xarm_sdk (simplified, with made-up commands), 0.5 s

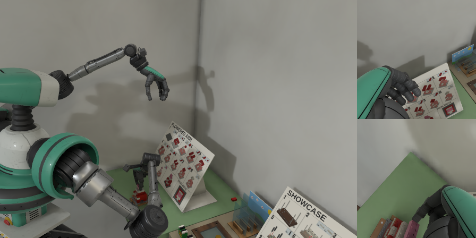R 434 -150 83, 2 3 -100, 50 87 3, 16, tips 16 24 125, 15 65 126, 7 45 63, -10 43 56, -22 42 50. L 510 -197 499, -27 -22 -94, -82 57 10, 45, tips 15 -17 124, 21 -77 125, 4 -77 125, -13 -77 122, -28 -80 109. Base. Camera -427 -862 878, 79 47 -38, 52 -85 3
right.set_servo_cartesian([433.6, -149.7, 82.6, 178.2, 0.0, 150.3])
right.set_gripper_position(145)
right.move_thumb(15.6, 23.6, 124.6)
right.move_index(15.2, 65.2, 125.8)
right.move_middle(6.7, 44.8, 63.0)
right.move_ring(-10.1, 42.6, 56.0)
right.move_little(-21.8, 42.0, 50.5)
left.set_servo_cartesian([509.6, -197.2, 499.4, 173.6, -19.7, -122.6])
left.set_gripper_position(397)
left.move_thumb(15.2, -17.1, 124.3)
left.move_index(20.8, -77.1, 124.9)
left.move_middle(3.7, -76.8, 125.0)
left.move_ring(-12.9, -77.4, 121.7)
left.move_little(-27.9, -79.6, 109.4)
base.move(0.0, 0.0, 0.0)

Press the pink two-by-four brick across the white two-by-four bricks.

right.set_servo_cartesian([434.8, -150.8, 76.1, 178.7, 0.0, 151.0])
right.set_gripper_position(13)
right.move_thumb(16.8, 36.6, 121.8)
right.move_index(17.0, 52.7, 122.5)
right.move_middle(6.7, 44.8, 62.9)
right.move_ring(-10.6, 42.0, 56.7)
right.move_little(-21.4, 42.0, 50.4)
left.set_servo_cartesian([509.5, -197.2, 499.5, 173.6, -19.7, -122.6])
left.set_gripper_position(399)
left.move_thumb(15.1, -17.2, 124.3)
left.move_index(20.8, -77.6, 124.8)
left.move_middle(3.7, -76.7, 124.9)
left.move_little(-28.0, -79.3, 109.3)
base.move(-0.1, 0.1, 0.0)
